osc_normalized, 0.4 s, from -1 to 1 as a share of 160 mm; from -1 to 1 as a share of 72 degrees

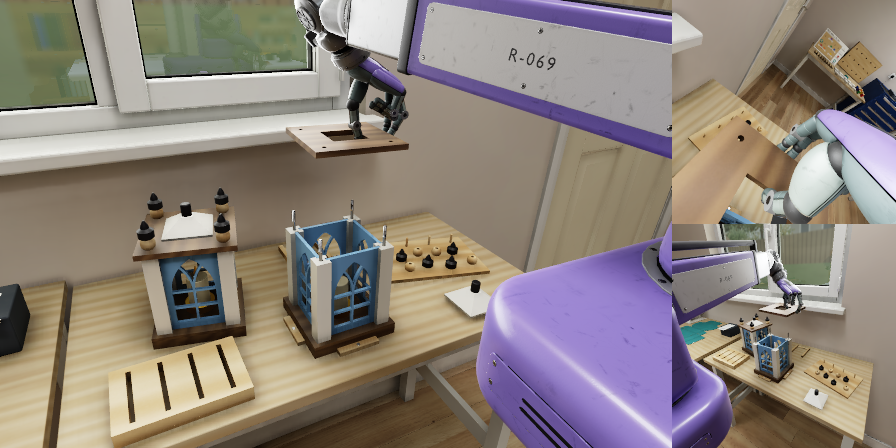R 604 58 354, 1 3 -100, -1 -100 -3, 43, tips 15 16 122, 24 75 123, 6 75 123, -8 28 64, -17 31 56. Base. Camera -79 421 550, 82 -35 -44, -39 -92 1

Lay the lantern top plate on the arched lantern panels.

[-0.245, 0.155, -0.437, -0.021, 0.002, 0.033, 0.39, 0.000, 0.000, 0.000, 0.000, 0.000, 0.000, 0.000, 0.000, 0.000, 0.000, 0.000, 0.000, 0.000, 0.000, 0.000, 0.000, 0.000, 0.000]
